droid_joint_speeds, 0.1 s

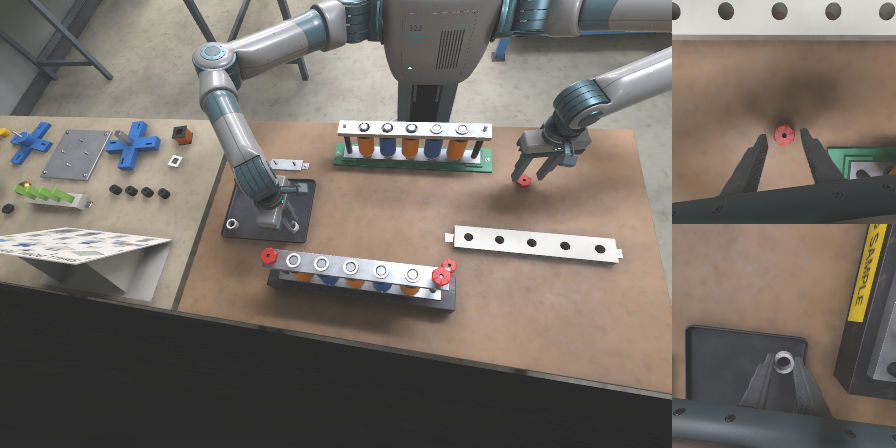R joints 109 46 -109 85 -76 86 -54, 670 -346 49, 0 0 -100, 100 1 0, 30. L joints 128 53 -123 130 -75 75 78, 457 274 44, 0 0 -100, 16 -99 0, 52. Torso joints 510. Base. Camera 964 -33 844, -36 -21 -91, -17 97 -16

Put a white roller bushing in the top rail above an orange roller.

[0.28, -0.03, -0.04, 0.44, 0.23, 0.06, 0.44, 1.00, 0.01, 0.00, 0.00, 0.00, 0.00, 0.00, 0.00, 0.59, -0.002, 0.000, 0.000, 0.00]
